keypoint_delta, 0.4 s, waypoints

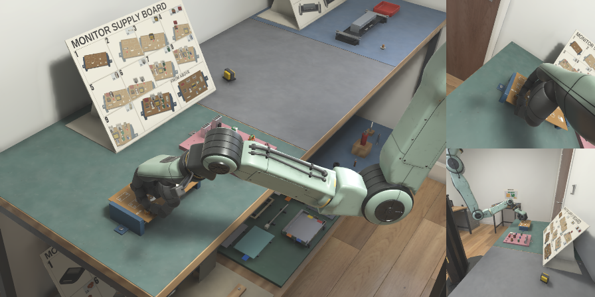R -107 835 902, -15 99 -1, -77 -11 63, 0, tips 22 47 127, 25 66 130, 8 54 78, -14 50 70. Camera 876, 3 59 81, 100 -6 0

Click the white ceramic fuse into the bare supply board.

R499497500502500500502500500t500502500i500497499m500500500r500500500
